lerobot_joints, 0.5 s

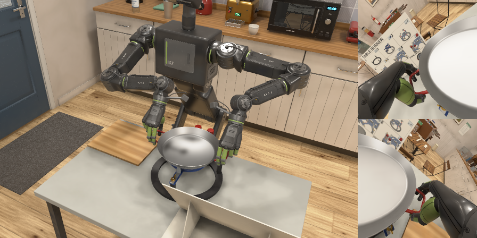R joints 67 3 -79 101 31 -98 79, 445 97 160, 1 0 -100, 99 11 1, 43, tips 14 18 123, 23 82 125, 6 69 125, -10 43 56, -22 41 51. L joints 62 90 -74 123 55 -54 52, 417 390 162, -1 0 -100, -99 -11 1, 46, tips 14 -16 124, 23 -83 125, 5 -70 124, -10 -43 56, -22 -42 51. Torso joints 417. Base. Camera 1336 680 967, -73 -39 -56, -49 87 3
{"right_j1.pos": 67.2, "right_j2.pos": 3.4, "right_j3.pos": -78.9, "right_j4.pos": 100.5, "right_j5.pos": 31.0, "right_j6.pos": -97.7, "right_j7.pos": 79.3, "right_grip.pos": 45, "right_thumb_x.pos": 13.7, "right_thumb_y.pos": 17.7, "right_thumb_z.pos": 123.5, "right_index_x.pos": 22.7, "right_index_y.pos": 82.3, "right_index_z.pos": 124.8, "right_middle_x.pos": 5.9, "right_middle_y.pos": 68.7, "right_middle_z.pos": 124.7, "right_ring_x.pos": -10.1, "right_ring_y.pos": 43.5, "right_ring_z.pos": 55.7, "right_little_x.pos": -21.8, "right_little_y.pos": 41.4, "right_little_z.pos": 50.7, "left_j1.pos": 62.2, "left_j2.pos": 89.5, "left_j3.pos": -74.1, "left_j4.pos": 122.8, "left_j5.pos": 55.1, "left_j6.pos": -54.2, "left_j7.pos": 51.8, "left_grip.pos": 48, "left_thumb_x.pos": 14.4, "left_thumb_y.pos": -16.0, "left_thumb_z.pos": 123.7, "left_index_x.pos": 22.7, "left_index_y.pos": -83.3, "left_index_z.pos": 124.8, "left_middle_x.pos": 5.2, "left_middle_y.pos": -69.9, "left_middle_z.pos": 124.2, "left_ring_x.pos": -10.3, "left_ring_y.pos": -42.8, "left_ring_z.pos": 55.9, "left_little_x.pos": -22.1, "left_little_y.pos": -42.1, "left_little_z.pos": 50.8, "t1.pos": 416.8, "forward.pos": 0.0, "left.pos": 0.0, "turn_left.pos": 0.0}

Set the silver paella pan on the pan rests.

{"right_j1.pos": 67.1, "right_j2.pos": 3.1, "right_j3.pos": -79.0, "right_j4.pos": 100.2, "right_j5.pos": 31.3, "right_j6.pos": -97.6, "right_j7.pos": 79.0, "right_grip.pos": 86, "right_thumb_x.pos": 14.5, "right_thumb_y.pos": -4.9, "right_thumb_z.pos": 123.6, "right_index_x.pos": 23.1, "right_index_y.pos": 102.0, "right_index_z.pos": 124.8, "right_middle_x.pos": 5.9, "right_middle_y.pos": 97.0, "right_middle_z.pos": 124.9, "right_ring_x.pos": -10.0, "right_ring_y.pos": 42.0, "right_ring_z.pos": 59.2, "right_little_x.pos": -21.8, "right_little_y.pos": 40.9, "right_little_z.pos": 53.7, "left_j1.pos": 62.3, "left_j2.pos": 89.2, "left_j3.pos": -74.0, "left_j4.pos": 122.9, "left_j5.pos": 55.2, "left_j6.pos": -54.7, "left_j7.pos": 51.9, "left_grip.pos": 88, "left_thumb_x.pos": 15.4, "left_thumb_y.pos": 5.4, "left_thumb_z.pos": 123.7, "left_index_x.pos": 23.6, "left_index_y.pos": -103.0, "left_index_z.pos": 124.7, "left_middle_x.pos": 5.7, "left_middle_y.pos": -96.6, "left_middle_z.pos": 124.8, "left_ring_x.pos": -10.3, "left_ring_y.pos": -41.3, "left_ring_z.pos": 59.8, "left_little_x.pos": -21.6, "left_little_y.pos": -40.6, "left_little_z.pos": 53.8, "t1.pos": 416.7, "forward.pos": 0.0, "left.pos": 0.0, "turn_left.pos": 0.0}
